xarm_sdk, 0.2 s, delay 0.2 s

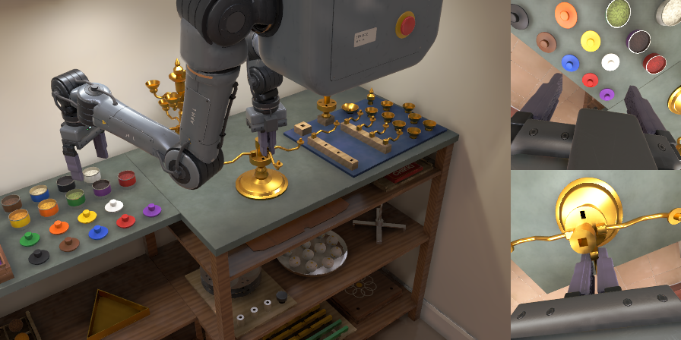R 292 -19 137, 0 -1 -100, -28 -96 1, 11. L 460 400 170, 0 0 -100, 57 -82 0, 94. Base. Camera -722 682 898, 70 -45 -56, -56 -82 -3
right.set_servo_cartesian([291.5, -19.2, 137.0, 179.6, 0.0, -16.0])
right.set_gripper_position(100)
left.set_servo_cartesian([459.6, 400.2, 169.6, 179.7, 0.1, 34.8])
left.set_gripper_position(850)
base.move(0.0, 0.0, 0.0)

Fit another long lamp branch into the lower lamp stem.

right.set_servo_cartesian([297.5, -14.0, 133.9, 179.7, -0.1, -15.7])
right.set_gripper_position(0)
